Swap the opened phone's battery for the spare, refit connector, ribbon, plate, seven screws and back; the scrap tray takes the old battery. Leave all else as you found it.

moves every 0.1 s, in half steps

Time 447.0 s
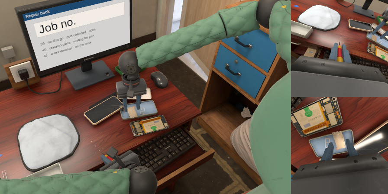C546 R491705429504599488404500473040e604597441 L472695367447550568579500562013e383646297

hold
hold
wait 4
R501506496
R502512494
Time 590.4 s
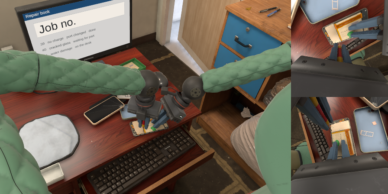C546 R514708412436574478467500594013e662612423 L503700403500600499596500471013e407589343

L500494500500492500500
L500494500500454500500e505504504
L500494497500412500500
L500494497500392500500
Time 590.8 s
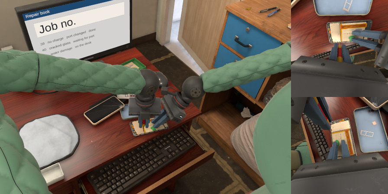C546 R514708412436574478467500594013e662612423 L504699403500600499599500514013e407589343

L500496497500388500500e502514501
Re488506505 L500498497500390500500
L500498497500388500500
L498496499500386500500
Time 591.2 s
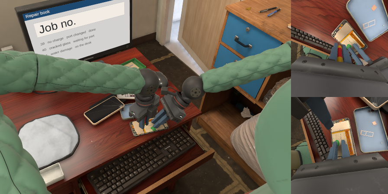C546 R514708412436574478467500594013e662612423 L504699403501600500557500582013e406589343

L500502497500390500500
L500498497500390500500e502522501
L500498497500386500500
L500496497500388500500e499516502
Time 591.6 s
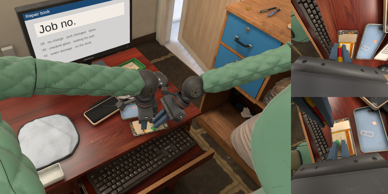C546 R514708412436574478467500594013e663613423 L503699403501600500479500598013e405593342

L498496499500386500500
L498498499500388500500e500518503
L500502497500388500500
L500496500501388498500e500518500
